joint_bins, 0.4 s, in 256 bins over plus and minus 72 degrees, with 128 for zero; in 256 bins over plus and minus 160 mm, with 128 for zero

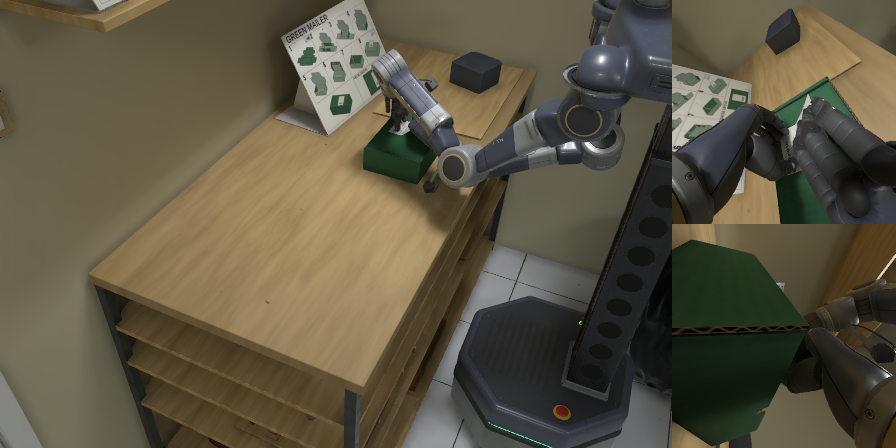R joints 85 -55 -83 66 11 67 -118, 482 -37 930, 35 -91 -23, 81 17 57, 0, tips 15 41 124, 17 51 125, 3 50 125, -12 47 122, -28 49 109. L joints -5 51 -23 64 49 -88 -51, 544 -47 905, 2 0 -100, -11 99 -1, 37, tips 15 -20 124, 21 -73 125, 4 -72 125, -12 -74 122, -28 -75 109. Torso joints 566. Base. Camera 68 1361 1762, 33 -70 -64, -90 -43 0

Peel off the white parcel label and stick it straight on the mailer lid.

129 128 128 127 128 128 128 0 128 128 128 127 127 128 128 128 128 128 125 127 128 128 128 128 128 128 128 128 128 128 100 128 128 128 128 128 128 128 128 128 128 128 128 128 128 128 128 128 128 128
